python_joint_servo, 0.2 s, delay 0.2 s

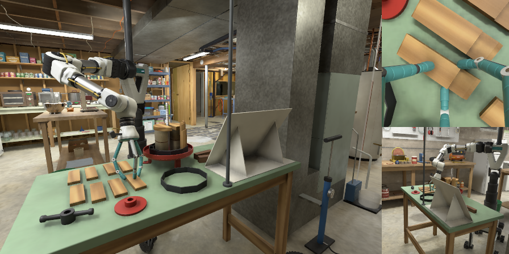R joints 75 78 -100 87 -109 53 45, 504 -541 18, 24 -18 -95, -87 40 -29, 44, tips 0 -27 198, 26 13 199, -26 13 199. Torso joints 381. Base. Camera 1053 -1045 342, -47 86 -18, 88 48 -1
arm.servo_j([1.315, 1.356, -1.749, 1.527, -1.904, 0.933, 0.783])
arm.gripper.move(0.044)
arm.move_thumb(0.000, -0.027, 0.198)
arm.move_index(0.026, 0.013, 0.199)
arm.move_middle(-0.026, 0.013, 0.199)
torso.move(0.381)
base.move(0.000, 0.000, 0.000)

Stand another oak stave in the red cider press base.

arm.servo_j([1.324, 1.385, -1.739, 1.550, -1.885, 0.934, 0.766])
arm.gripper.move(0.027)
arm.move_thumb(0.000, -0.026, 0.198)
arm.move_index(0.020, 0.011, 0.197)
arm.move_middle(-0.020, 0.011, 0.197)
